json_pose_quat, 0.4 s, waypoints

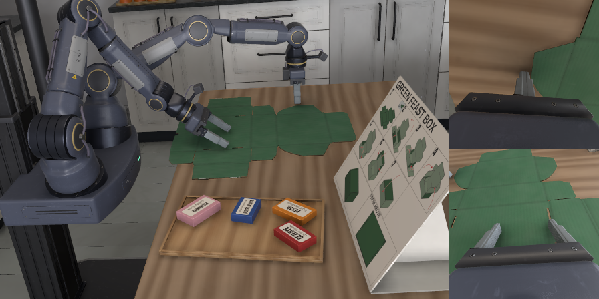R 446 77 18, 80 1 -60, 1 -100 0, 100. L 670 335 17, 0 0 -100, 2 -100 0, 0. Base. Camera 616 -1375 699, -11 89 -45, 99 8 -8
{"right": {"position": [0.446, 0.077, 0.018], "rotation": [0.003, -0.895, -0.005, -0.447], "gripper": 0.100}, "left": {"position": [0.670, 0.335, 0.017], "rotation": [0.000, 1.000, 0.009, 0.000], "gripper": 0.000}, "base": [0.000, 0.000, 0.000]}

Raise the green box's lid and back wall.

{"right": {"position": [0.445, 0.076, 0.005], "rotation": [0.002, -0.903, -0.006, -0.429]}, "left": {"position": [0.670, 0.330, 0.010]}}
